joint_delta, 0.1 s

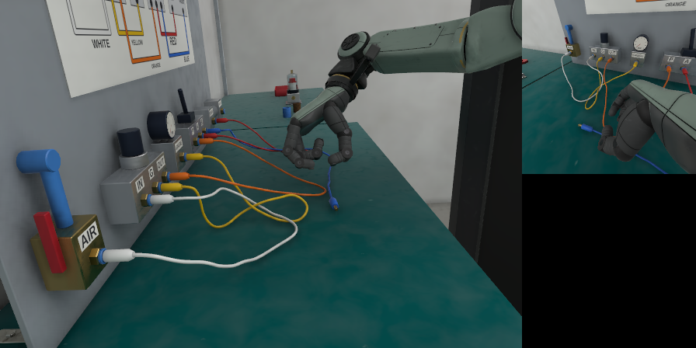R joints 98 -12 99 46 -93 -45, 219 -246 49, 33 47 -82, 77 -64 -6, 12, tips 22 35 129, 24 78 131, 8 52 90, -13 48 79. Torso joints 779. Base. Camera 721 157 280, -62 -71 -34, -73 68 -8

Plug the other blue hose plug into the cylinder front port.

R497506472494505481501t499500500i500500500m500500500r500500500 B500500500
